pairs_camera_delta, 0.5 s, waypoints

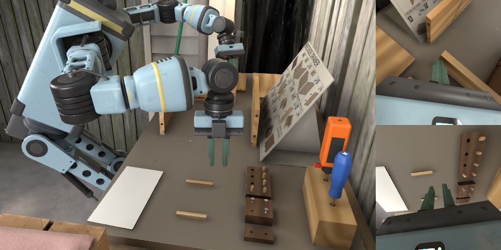R 74 86 774, 2 94 34, 100 0 -8, 20. L 189 -206 1290, 20 97 -14, -95 15 -29, 0. Base. Camera 551, 0 -89 -46

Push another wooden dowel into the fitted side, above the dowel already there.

R: position x=+81 y=+31 z=-8 rotation rx=-6.8 ry=+5.0 rz=+4.6 | L: position x=+0 y=+0 z=+0 | base forward=+0 left=+0 turn_left=+0.0
